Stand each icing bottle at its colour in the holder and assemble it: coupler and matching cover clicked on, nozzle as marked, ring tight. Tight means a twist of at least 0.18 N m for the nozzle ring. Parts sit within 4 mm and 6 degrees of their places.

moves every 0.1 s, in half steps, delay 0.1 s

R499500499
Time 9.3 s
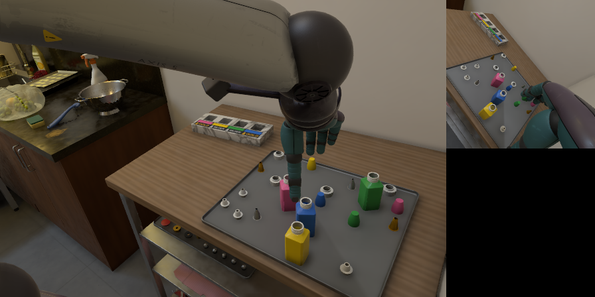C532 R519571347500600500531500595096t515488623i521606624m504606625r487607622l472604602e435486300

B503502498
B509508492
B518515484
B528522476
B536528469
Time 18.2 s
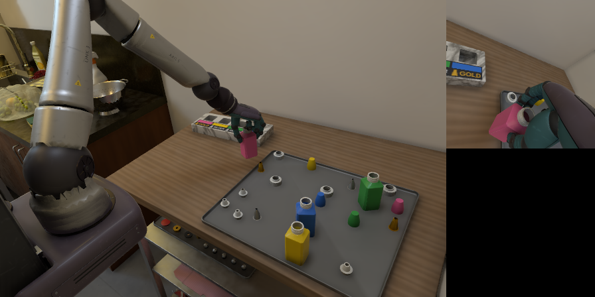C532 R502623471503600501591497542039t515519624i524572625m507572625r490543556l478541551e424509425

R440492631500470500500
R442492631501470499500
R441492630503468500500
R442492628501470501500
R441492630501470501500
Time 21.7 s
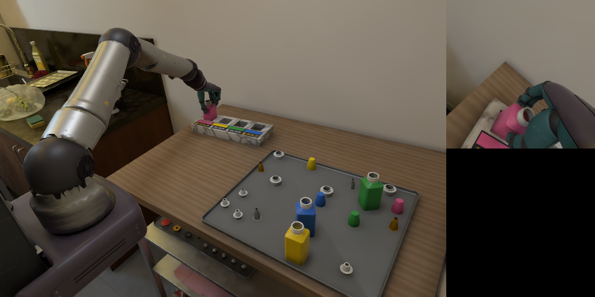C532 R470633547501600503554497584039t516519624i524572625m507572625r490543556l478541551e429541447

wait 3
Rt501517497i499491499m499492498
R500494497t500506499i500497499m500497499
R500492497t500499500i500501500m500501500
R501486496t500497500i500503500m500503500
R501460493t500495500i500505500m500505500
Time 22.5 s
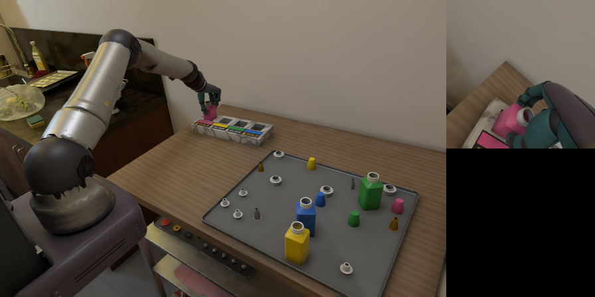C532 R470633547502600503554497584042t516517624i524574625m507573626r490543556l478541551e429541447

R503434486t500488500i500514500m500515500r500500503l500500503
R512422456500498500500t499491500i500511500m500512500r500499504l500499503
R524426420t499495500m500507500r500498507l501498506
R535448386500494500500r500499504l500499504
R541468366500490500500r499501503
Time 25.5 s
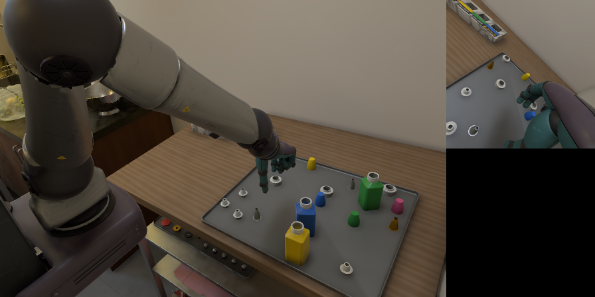C532 R516618398501600503552497585065t515507625i524587626m507586626r490540566l479540559e456511322

R539504362499510499500
R535514378500506500500
R528522402
R519522438
R508514469
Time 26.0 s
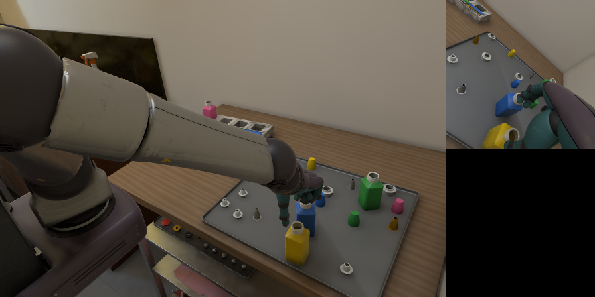C532 R524621373502600503558497582065t515507625i524587626m507586626r490540566l479540559e450519308

hold
hold
hold
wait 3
R497500506
hold
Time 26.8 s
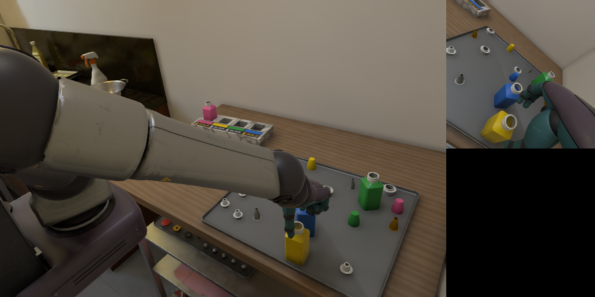C532 R524622370502600503558497582065t515507625i524587626m507586626r490540566l479540559e450519307

hold
hold
hold
R497512503t500505500i500496500m500495500
R497528503
R497542503i500496500m500495500
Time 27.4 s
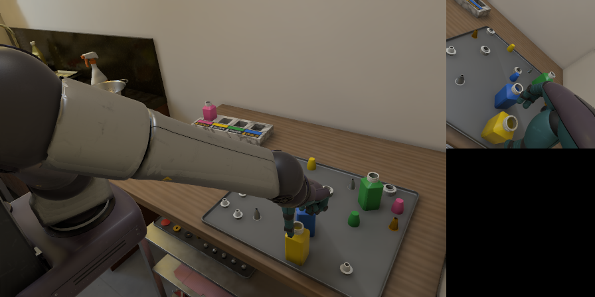C532 R524624371502600503558497582058t515510625i524584626m507583626r490540566l479540559e451520307

R497550500t500504500i500495500m500494500
R499550501t500504500i500495500m500494500
R499548501t500504500i500495500m500494500
R499538501499500499500t500504500i500495500m500494500
R497528500t500504500i500494500m500494500
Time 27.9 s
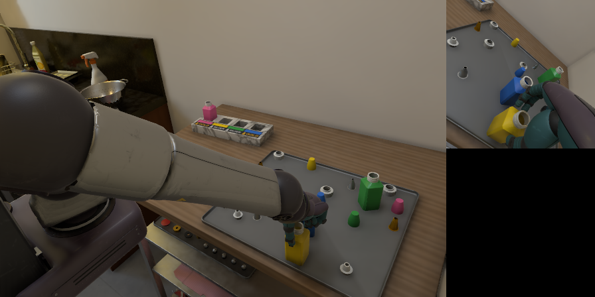C532 R524633371501600503558497582045t515516625i524577626m507574626r490540566l479540559e456526306

R497516500t500504500i500494500m500494500
Rt500499500i500494500m500499500
Rt500501500i500499500m500498499
Rt501510499i499496499m499494498r500500499
Rt501520496i499493498m499491497r500500497l500500497
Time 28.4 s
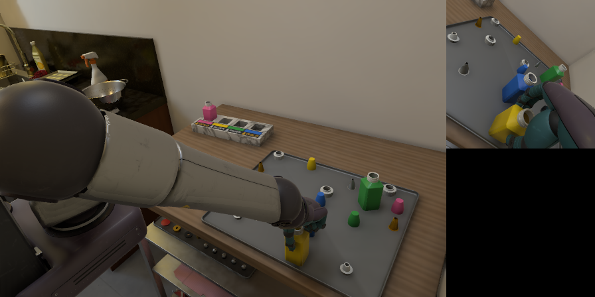C532 R524635371502600502558497582041t515516625i524572626m507572626r490540566l479540559e457527306

Rt502524495i499490498m499489497
R499500501i499490498m500489496r500500497
Rt502523495i499489498m500487496r500500497l501501498
R499486501l501501498
R499462501r500500497l501501498
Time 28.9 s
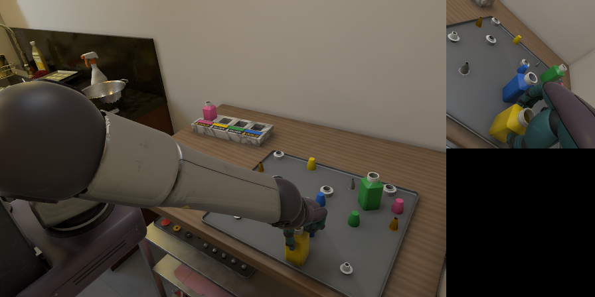C532 R524635371502600502558497582039t515518624i524571626m507571625r490540561l479540555e456526306

R499426501t501523495r500500497l500500498
R499390501
R494370511m499488496r500501497l500500498
R491364530
R484386560
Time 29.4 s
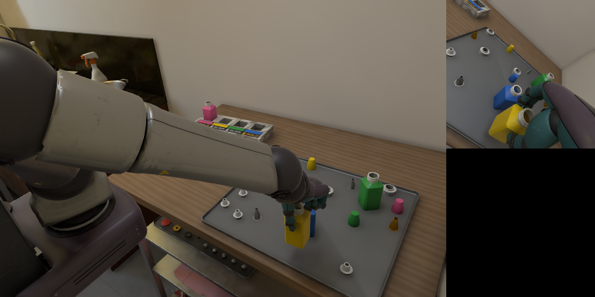C532 R524615372502600502558497582039t515518624i524571626m506571625r490541557l479541552e447515310

R476422597r499501499l500501499
R469460623
R465488639500498500500
R462506645r500502499
R464514646500498500500
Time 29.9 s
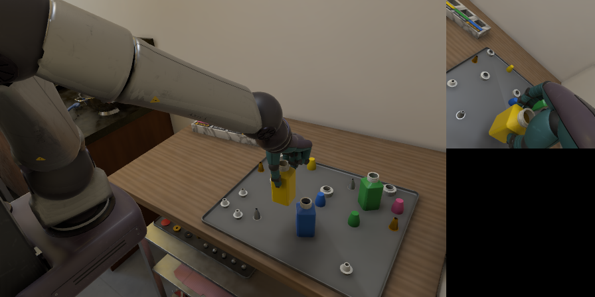C532 R518606396502600502557498582039t515518624i524571626m506571625r490542556l478542551e448504326

R464516646
R462516648
R461516646
R462514645
R464514646
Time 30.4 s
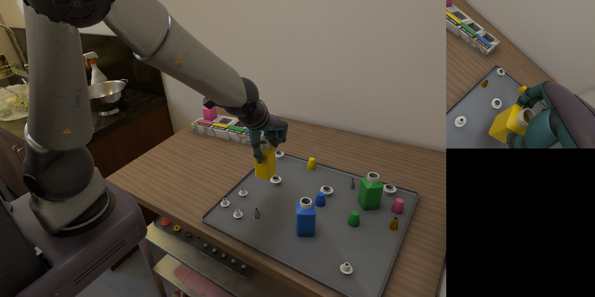C532 R511610425501600502557498582039t515518624i524571626m506571625r490543556l478542551e457498351

R464514646501498499500
R462514648
R461514646
R461514646
R461514646
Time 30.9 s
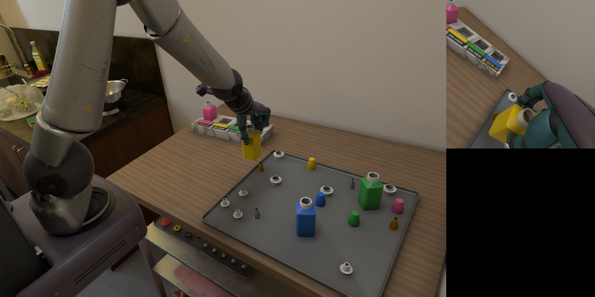C532 R505614455501600502556498583039t515518624i524571626m506571625r490543556l478542551e457498380

R461514646
R461516646
R461514646500498497500
R461514646
R461514646
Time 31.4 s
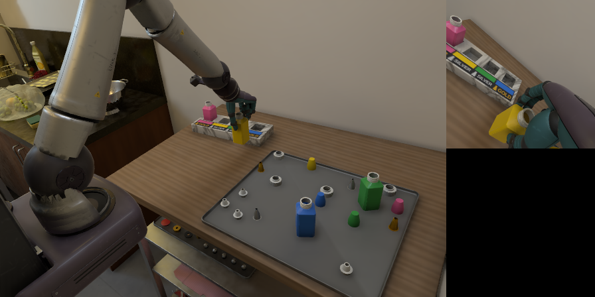C532 R498618484502600502556498583039t515518624i524571626m506571625r490543556l478542551e449504407

R462516645501498499500
R462516645
R462516645
R462516645
R464516643
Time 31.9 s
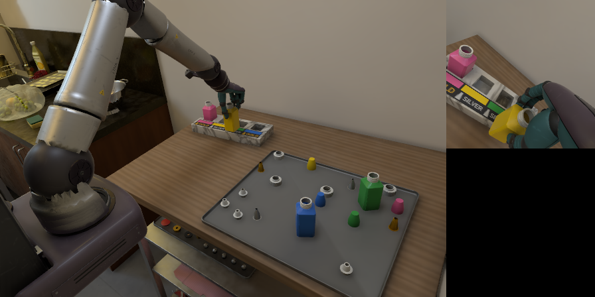C532 R491621514502600502555498583039t515518624i524571626m506571625r490543556l478542551e440517428

R466514635
R471512619
R476508588
R484504551
hold
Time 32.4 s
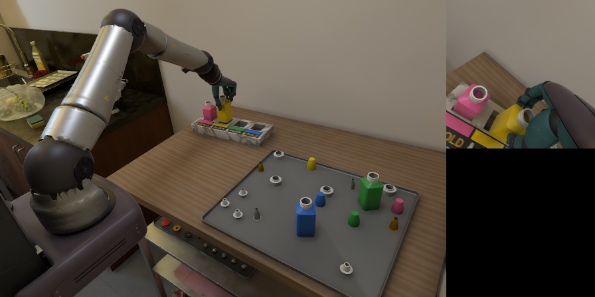C532 R485624537502600502555498583039t515518624i524571626m506571625r490543556l478542551e435532441

Rm500489497
hold
hold
R500496497500498500500
hold
R503498497
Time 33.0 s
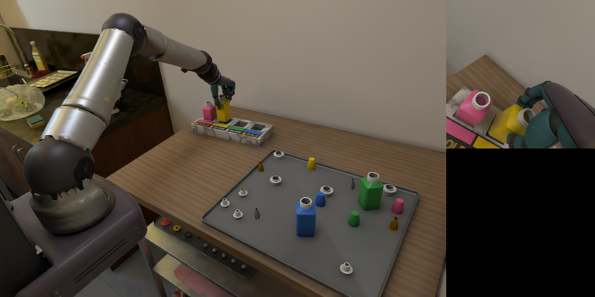C532 R485625538502600502555497584039t515518624i524571626m507571626r490543556l478542551e435533441

R504504496
R504512496501500499500
R504520496
R501524496
R500528497
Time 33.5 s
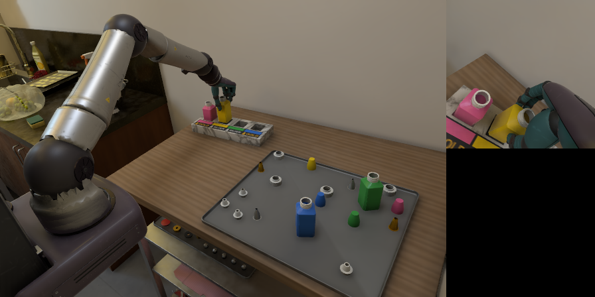C532 R485627538503600502554497584039t515518624i524571626m507571626r490543556l478542551e436534442

R500528497
R500526497
R500522497
R501516496
R500510497
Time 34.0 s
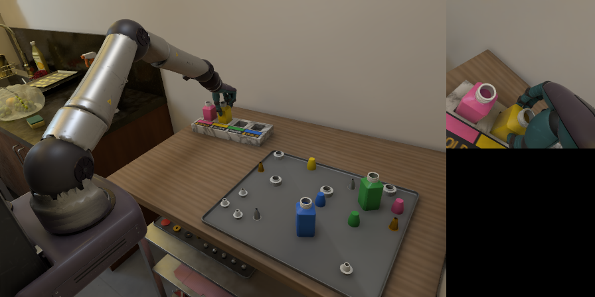C532 R485633538503600502554497584039t515518624i524571626m507571626r490543556l478542551e436537443

R500504497
R500500497
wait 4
R501498493
hold
hold
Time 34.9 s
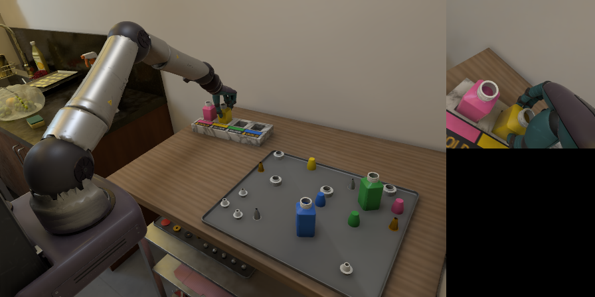C532 R485634538503600502554496584039t515518624i524571626m507571626r490543556l478542551e436537444

hold
R501496496t502519496i499491498m500491497
Rt500507499i499496499m500496499
R501494496t500499500i500501500m500501500
R501488496t500497500i500503500m500503500
R504466490t500496500i500505500m500505500
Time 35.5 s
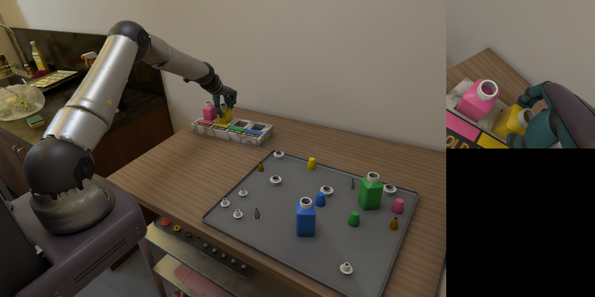C532 R485634537503600502555497584042t515516625i524573626m507573626r490543556l478542551e436537443

R511442480t500487499i500515499m500516499r500500503l500499503
R532438453500506500500t500491500i500513500m499513500r500498506
R556446423500512500500t500495500i500508500m499508500r500496505l501498506
R574466399500520500500r500498505
R582482387501524501500r500501503l500500503
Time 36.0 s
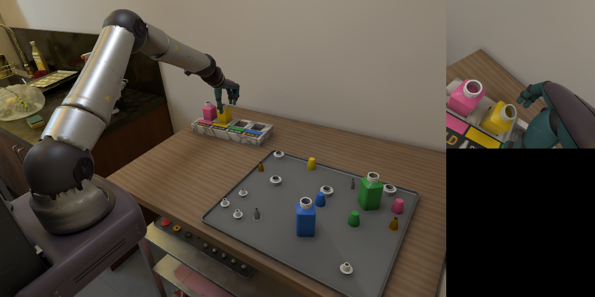C532 R491624529503600502558496582066t515506624i524587626m506587626r490540561l479540556e438527437

R583492383501526501500t500501500r500501503l500500502
R585496381500526500500r500500502l500500502
R585496381500526500500
R585498379499526501500r500499501
R586498380499526501500
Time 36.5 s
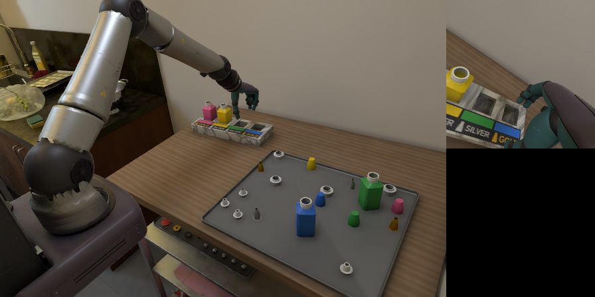C532 R508623506503600503571496570065t515507624i524587626m506587626r490541565l479539559e443519429

R586496380500528500500
R586498380500528500500
R585496381500528500500
R585498381500526500500
R585498381500526500500
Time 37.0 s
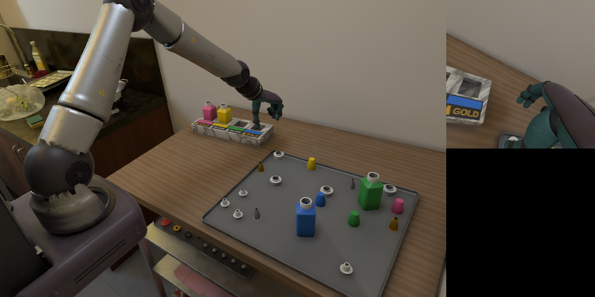C532 R525623483503600502583496555065t515507624i524587626m506587626r490540566l479540559e449515422

R585498381500526500500
R583498380499526501500
R583498380499528501500
R585498381500528500500
R585498381500528500500
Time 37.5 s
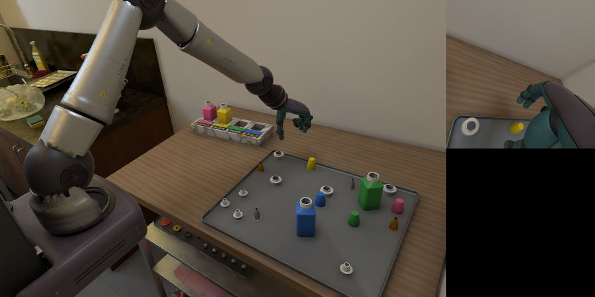C532 R542622459503600501592497539065t515507624i524587626m506587626r490540566l479540559e458514414

R585498381500526500500
R585498381500526500500
R585498381500526500500
R585496381500526500500
R585496381500526500500
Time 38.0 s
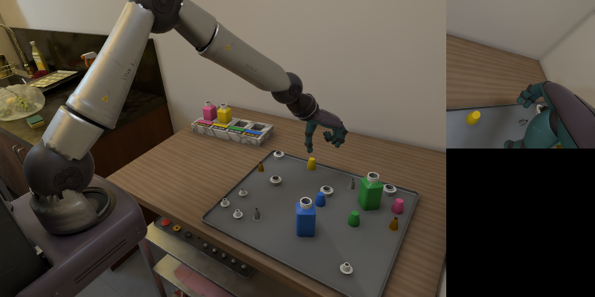C532 R560622436503600501598497521065t515507624i524587626m506587626r490540566l479540559e467516406

R582498381500526500500
R582498384500524500500
R572498394500518500500
R561498411
R540498441
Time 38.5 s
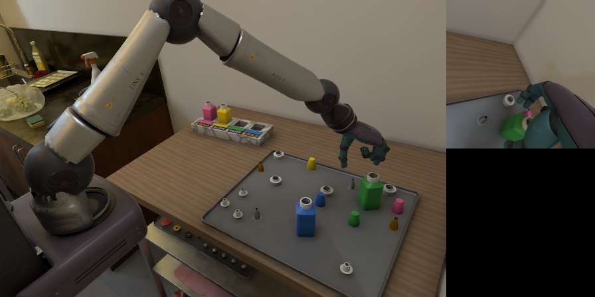C532 R576622413502600500600498506065t515507624i524587626m506587626r490540566l479540559e477521398

hold
hold
hold
R497498497
hold
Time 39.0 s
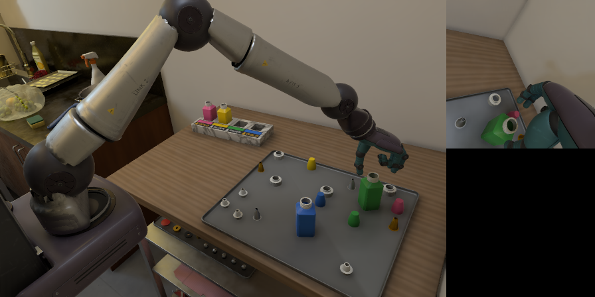C532 R580622408502600500600498505065t515507624i524587626m506587626r490540566l479540559e479522395

hold
hold
R496496501
hold
hold
hold
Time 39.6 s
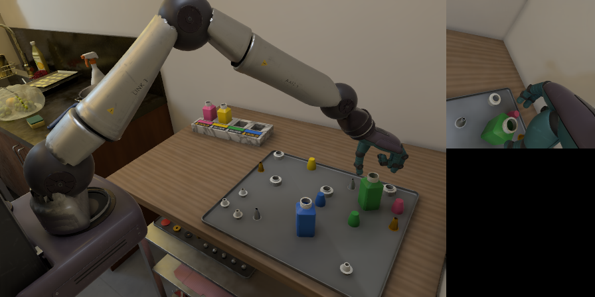C532 R580622408502600500600498504065t515507624i524587626m506587626r490540566l479540559e478521395

R497498500
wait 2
R496512499499504499500t500505500i500496500m500495500
R494528497499506499500
R494542497t500505500i500496500m500495499
R497548497t500504500i500495500m500494499
R497550497t500504500i500495500m500495500
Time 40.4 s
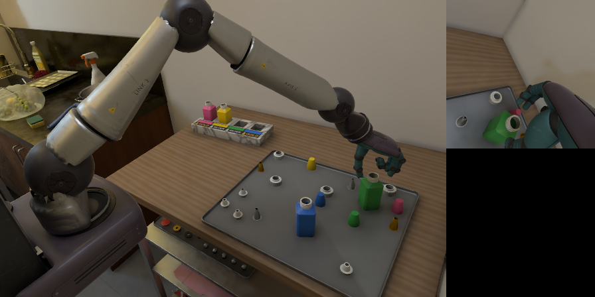C532 R580627408503600500600497502055t515512624i524583626m506582625r490540566l479540559e480524398

R499546499t500504500i500495500m500495500
R497538500t500504500i500495500m500495500
R497528500t500504500i500494500m500495500
Rt500504500i500494500m500495500
R497508497t500499500i500494500m501500500
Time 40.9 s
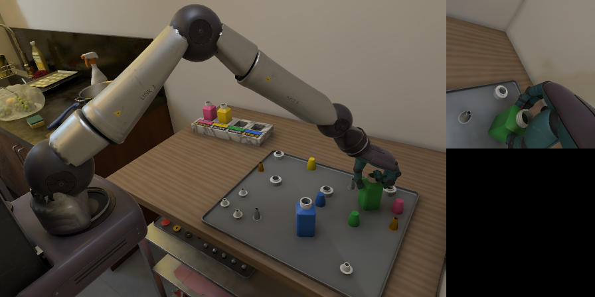C532 R580635408503600500600497502042t515517625i524574626m506574625r490540566l479540559e482528399

Rt500503499i499498499m500498499
Rt501513498i499495499m500495498r500500498l500500498
Rt501521496i499492498m499491497r500500497
Rt502522495i499490498m500490497l501500497
R499496499t501522496i499489498r500500497
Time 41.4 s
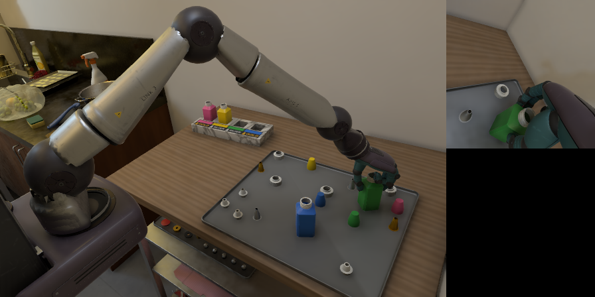C532 R579636408503600500600497502039t515519624i524572625m506573625r490540563l478540558e482529399

R499476499m500489498r500500497l501501498
R496452504l500500498
R482428527501494499500t502521495m499489497r500500497l500500498
R463422553500488500500
R445436583500480500500r500501497l500501498
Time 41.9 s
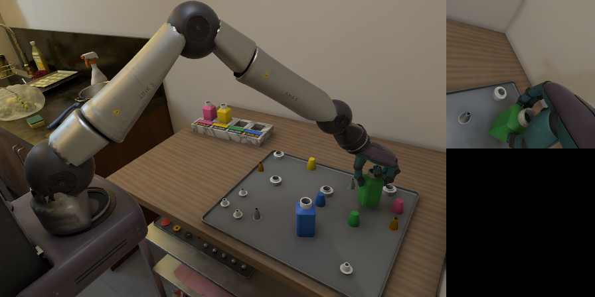C532 R578629409503600500600497503039t515519624i524572625m506572625r490540560l479540554e478523399

R429460601500474500500
R422480614500472500500
R420492617500470500500r499501499l500501498
R418498619500470500500
R418498619500470500500
